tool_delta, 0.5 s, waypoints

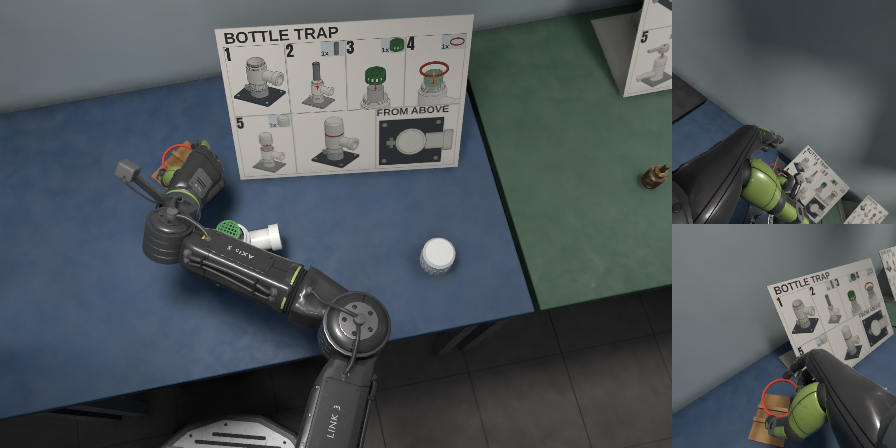R -276 954 455, -49 71 50, 71 0 70, 37, tips 15 11 124, 15 81 125, 7 44 67, -10 41 59, -22 41 54. L -429 673 245, 87 18 47, 50 -24 -83, 96, tips 15 12 123, 21 -106 124, 4 -106 125, -13 -107 122, -28 -104 102. Base. Camera 1096, -1 94 33, 100 1 0

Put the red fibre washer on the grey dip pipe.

R407473360528500472485t500505500i500495500m500500501r500500500l500500500 L500501501500500500500 B500500500
